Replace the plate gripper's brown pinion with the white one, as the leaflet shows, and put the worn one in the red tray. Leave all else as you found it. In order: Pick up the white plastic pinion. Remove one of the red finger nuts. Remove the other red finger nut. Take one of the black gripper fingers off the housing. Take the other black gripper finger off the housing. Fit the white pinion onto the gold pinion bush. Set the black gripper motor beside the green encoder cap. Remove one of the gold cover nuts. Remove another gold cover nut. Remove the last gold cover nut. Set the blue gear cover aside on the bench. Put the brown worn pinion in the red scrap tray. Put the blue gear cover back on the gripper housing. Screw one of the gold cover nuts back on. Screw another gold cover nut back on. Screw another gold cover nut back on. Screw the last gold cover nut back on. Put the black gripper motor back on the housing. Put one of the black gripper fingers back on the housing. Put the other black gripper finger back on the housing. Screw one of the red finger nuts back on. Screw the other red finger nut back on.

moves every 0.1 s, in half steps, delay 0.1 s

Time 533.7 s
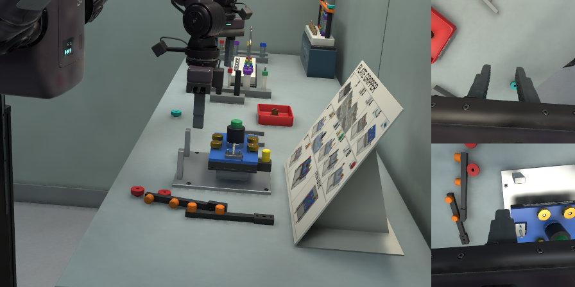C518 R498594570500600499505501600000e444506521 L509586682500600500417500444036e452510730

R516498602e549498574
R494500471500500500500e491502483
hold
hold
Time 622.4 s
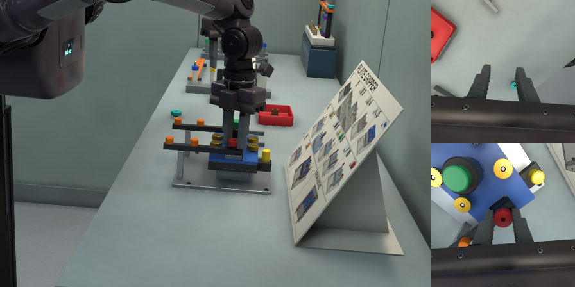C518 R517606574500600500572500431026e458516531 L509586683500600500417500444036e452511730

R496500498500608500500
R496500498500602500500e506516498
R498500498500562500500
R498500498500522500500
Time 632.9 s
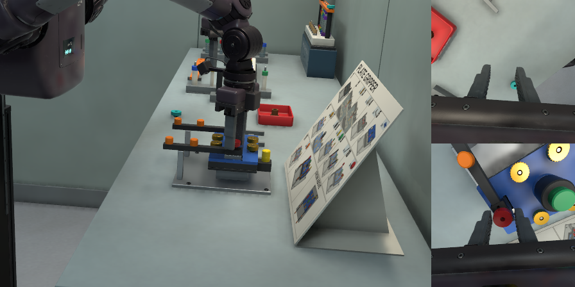C518 R517606574500600500538501593033e457510535 L509586683500600500417500444036e452510730

R496500498500392500500e502504502
R496498500500390498500e504504502
R498498500500390500500e504502504
R498500498500392500500e504502504
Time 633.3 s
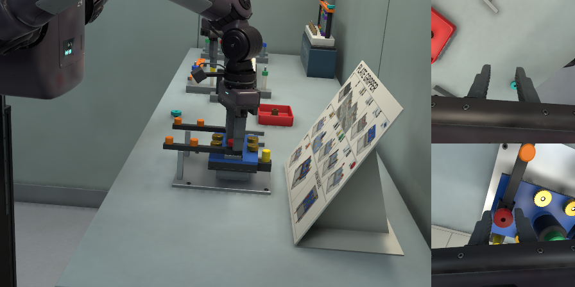C518 R517606574500600500457500590033e457511534 L509586683500600500417500444036e452511730

R498500498500392500500e504504502
R498498498500392500500e502502502
R496498498500392500500e504504502
R496498500500390500500
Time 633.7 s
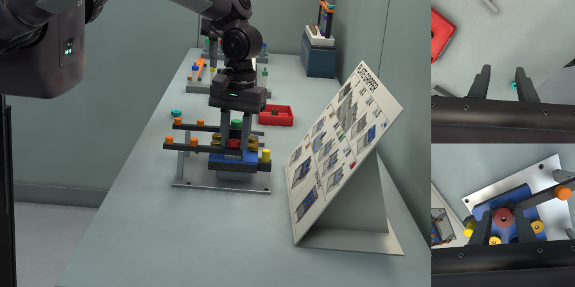C518 R517606574500600500404500529033e457511535 L509586683500600500417500444036e452510730

R498500500502390500500
R498498498500398500500
R496498498500438500500
R496498498500480500500
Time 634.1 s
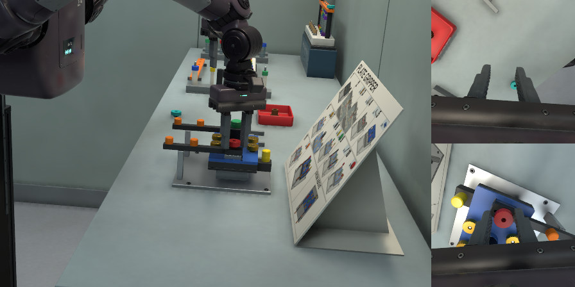C518 R517606574500600500413500450033e456508537 L509586683500600500417500444036e452510730

hold
hold
R498500500500500500467
hold
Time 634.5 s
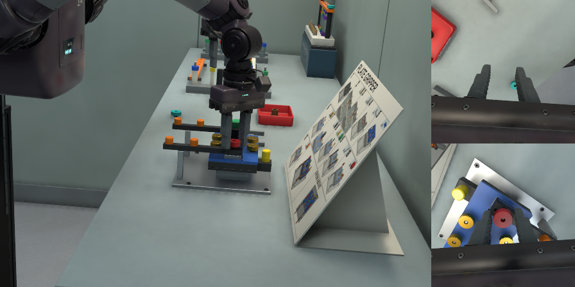C518 R517606574500600500418500442033e456507537 L509586683500600500417500444036e452510730

hold
hold
R498498498500508500500
R498498498500546500500
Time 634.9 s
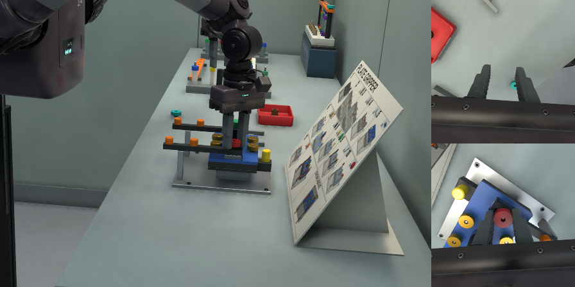C518 R517606574500600500418500443026e456507537 L509586683500600500417500444036e452510730

R498498498500588500500
R496498498500606500500
R496498498500610500500
R498500498500610500500
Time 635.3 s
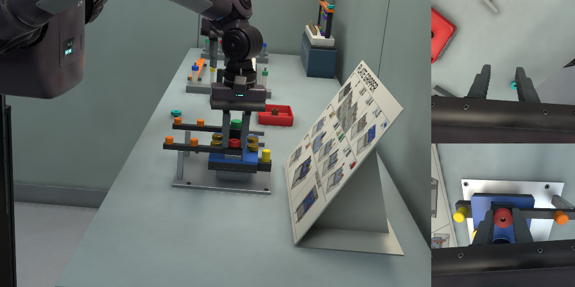C518 R517606574500600500400500504026e457511535 L509586683500600500417500444036e452510730

R498498498500608498500
R496498498500608498500
R496500500500610500500e504508500
R498500498500610500500
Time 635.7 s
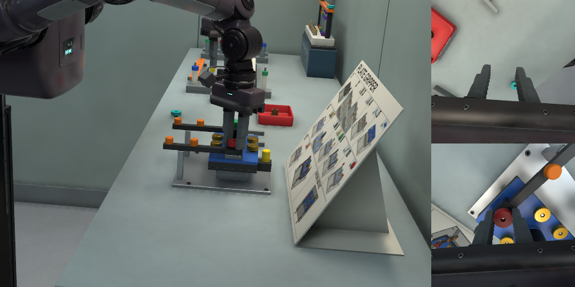C518 R517606574500600500436500577026e458517531 L509586683500600500417500444036e452510730

R498498498500608500500e504500506
R496498498500608500500
R496498498498610500500e502498506
R498500498500610500500
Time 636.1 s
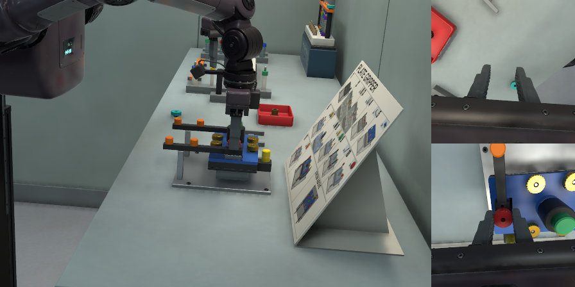C518 R517606574500600500515500599026e459517531 L509586683500600500417500444036e452510730

R498498498500608500500e504498506
R496498498500608500500
R496500498498610500500e503498508
R498500498500610500500e501496508
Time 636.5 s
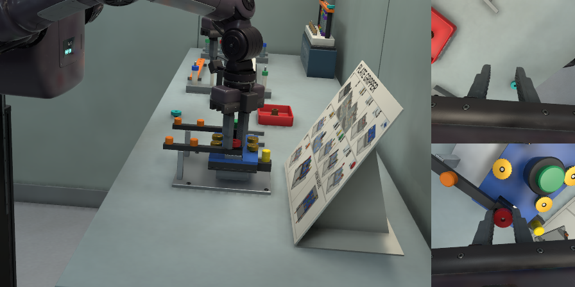C518 R517606574500600500583500556026e459517531 L509586683500600500417500444036e452510730

R498498498500608500500e503498508
R498500498500608500500e506504504
R498500498500610500500e504502504
R496500498500610500500e504504504
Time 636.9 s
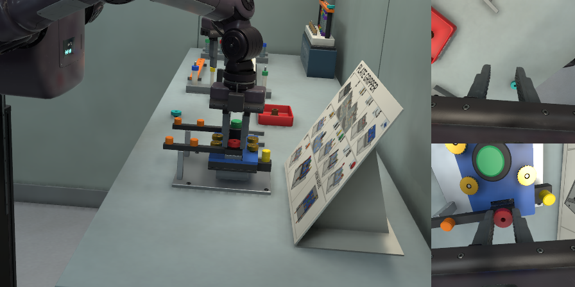C518 R517606574500600500597500476026e458517531 L509586683500600500417500444036e452510730

R496500498500610500500e504502506
R496500498500610500500e506504504
R496500498500608500500e506502506
R496500498500608500500
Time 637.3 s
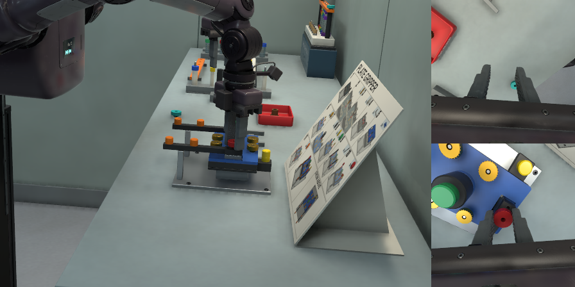C518 R517606574500600500547500412026e458517531 L509586683500600500417500444036e452510730

R496500498500600500500e506512500
R498500498500562502500
hold
R498500498500504500500
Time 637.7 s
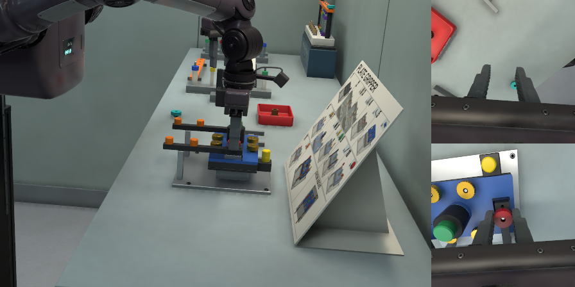C518 R517606574499600500490500400026e459518531 L509586683500600500417500444036e452510730

hold
hold
R496500498500498500514
R496500498500498500507
R498500498500500500500
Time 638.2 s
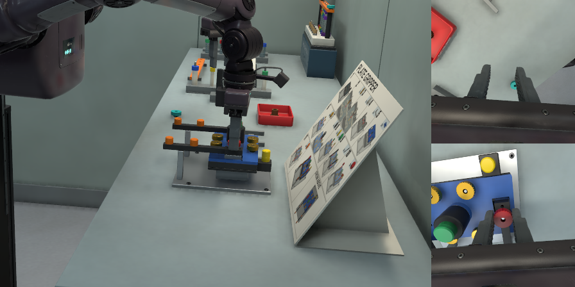C518 R517606574500600500490500400026e459518531 L509586683500600500417500444036e452510730

hold
hold
R496498500
R496498500500492500500
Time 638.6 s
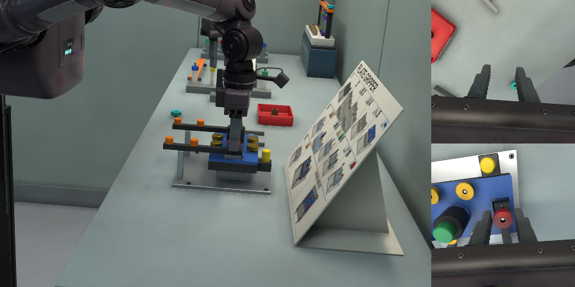C518 R517606574500600500490500400033e459518531 L509586683500600500417500444036e452510730

R498498498500454500500e499488510
R498498498500412500500
R498498500500394500500
R496498500500392500500e497478516
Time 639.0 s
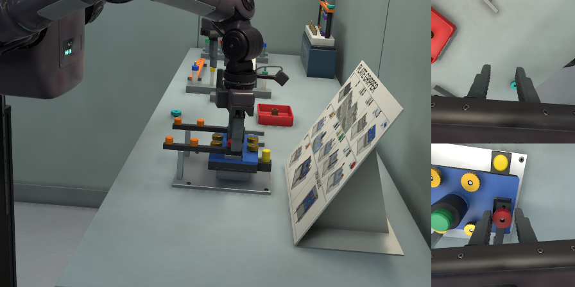C518 R517606574500600500525500403033e458516532 L509586683500600500417500444036e452511730

R496498500502392500500
R498498498502392500500
R498500498500392498500e499492510
R498498500500392498500e502502502
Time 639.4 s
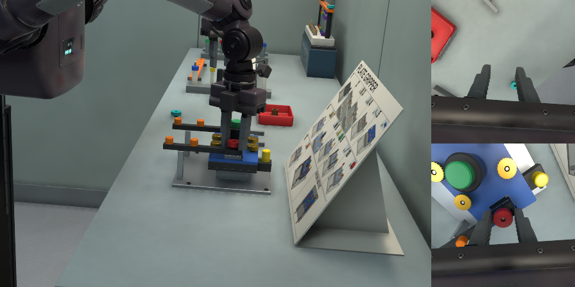C518 R517606574499600500588501453033e457511534 L509586683500600500417500444036e452510730

R496498498500390500500
R498500498500390500500e504502504
R498500500500392500500e506508500
R496500498500392500500e504504502
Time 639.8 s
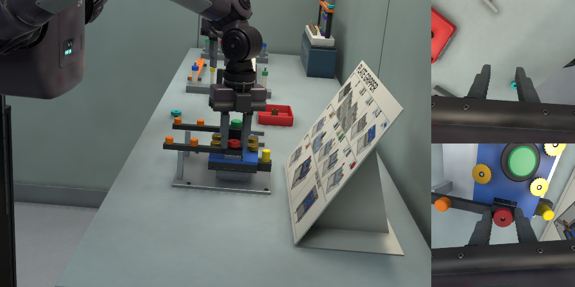C518 R517606574500600500594500534033e457511535 L509586683500600500417500444036e452511730

R498498498500390500500e504504502
R498498500500392500500
R498498500500392500500e502502502
R496498498500390500500e504508498
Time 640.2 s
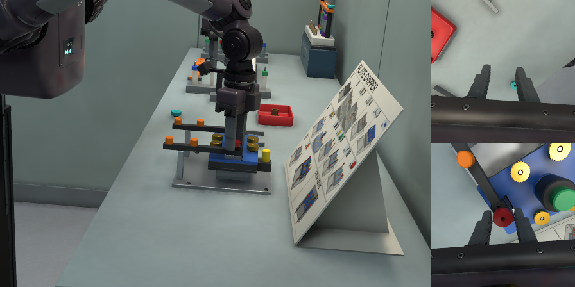C518 R517606574500600500538500592033e457511535 L509586683500600500417500444036e452510730

R496500498502392500500
R498500498502392500500e502504502
R498498498500392500500e504506502
R498498498500392500500e504504502
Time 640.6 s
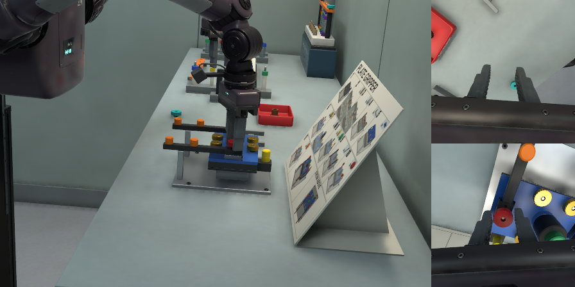C518 R517606574500600500457500590033e457511535 L509586683500600500417500444036e452511730

R498498500500390500500e504504502
R496500500500390500500
R498498500500392500500e502502502
R498498498502392500500
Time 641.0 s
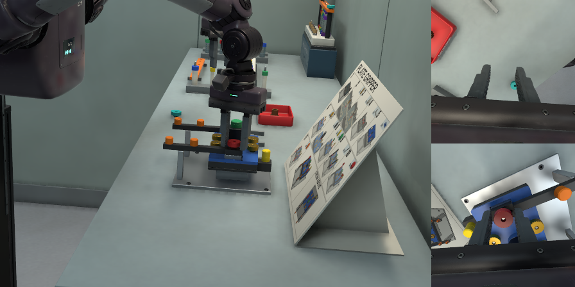C518 R517606574500600500404500529033e457511535 L509586683500600500417500444036e452511730

R496500498502392500500
R496498498500398500500
R496498498500436500500
hold
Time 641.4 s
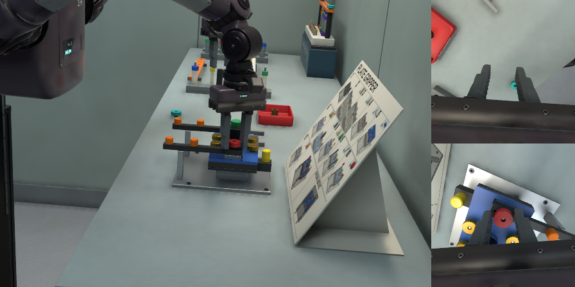C518 R517606574500600500413500450033e456508537 L509586683500600500417500444036e452510730

hold
hold
R498500500500500500467
hold
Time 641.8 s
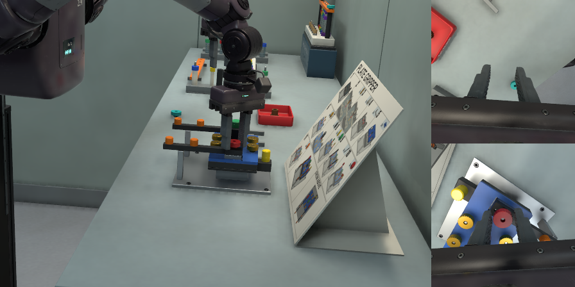C518 R517606574500600500418500442033e456507537 L509586683500600500417500444036e452510730

hold
R498498498
hold
hold
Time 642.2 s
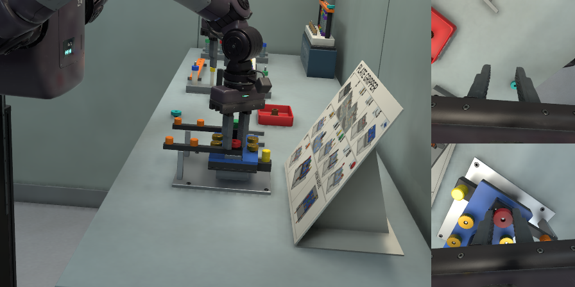C518 R517606574499600500418500442026e456507537 L509586683500600500417500444036e452510730

R498498498500526498500
R498498498500570498500
R496498498500598500500
R496498498500608500500
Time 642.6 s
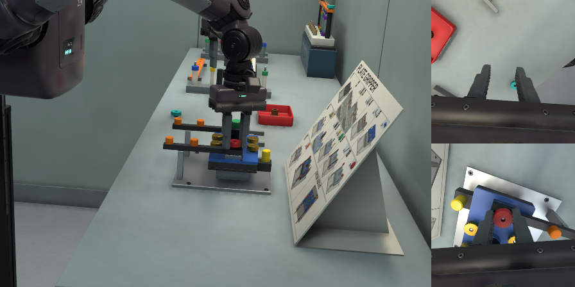C518 R517606574500600500404500474026e456509536 L509586683500600500417500444036e452511730

R498498498500610500500
R498498498500608500500
R496498498500608500500
R496498498500608500500e506514496
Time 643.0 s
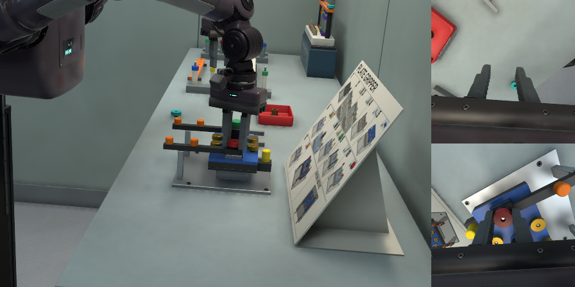C518 R517606574500600500415500553026e458515532 L509586683500600500417500444036e452511730

R498498498500610500500e504504504
R498498498498610500500e504502506
R496498498498610500500e504502504
R496498498500608498500e504502502
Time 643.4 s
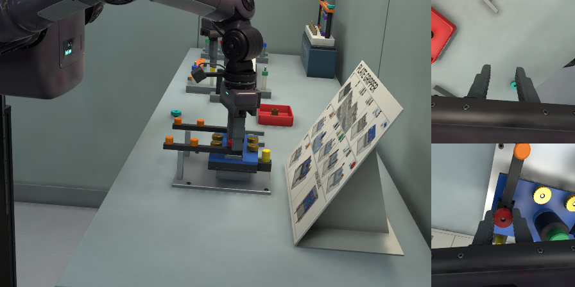C518 R517606574500600500483500599026e459517531 L509586683500600500417500444036e452511730

R496498498500608500500e502502502
R496498498500610500500e504502506
R498498498500610500500e504502506
R498498498500608500500e504502504
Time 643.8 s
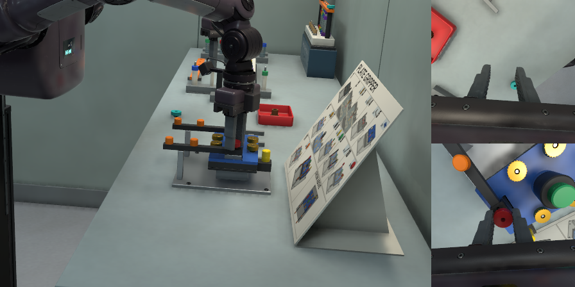C518 R517606574500600500562500578026e458517531 L509586683500600500417500444036e452511730

R498498498500610500500e506502506
R496500498500610500500e504502504
R496500498500608500500e504502504
R496498498500608500500e503498508
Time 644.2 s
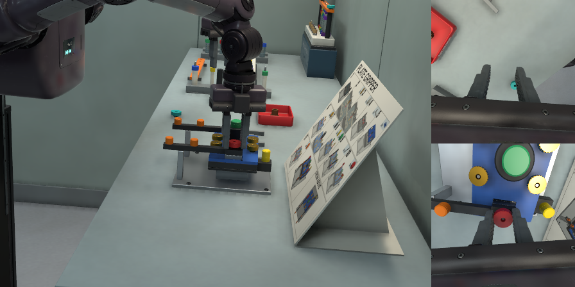C518 R517607574500600500600500507026e458517531 L509586683500600500417500444036e452510730

R496498498500610500500e506502506
R498498498500610500500e504500506
R498498498500610500500
R498498498500610500500e504502504
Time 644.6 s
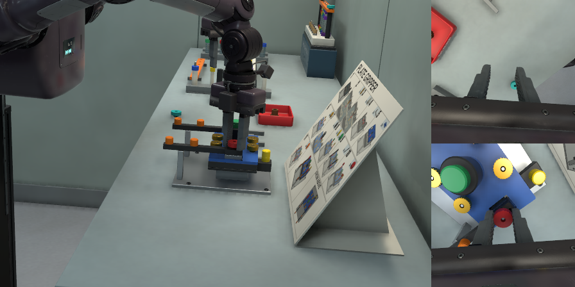C518 R517607574500600500572500430026e458517531 L509586683500600500417500444036e452510730

R496498498500608500500e502500504
R496498498500608500500e504510500
R496498498500584500500e504508500
R498498498500538500500
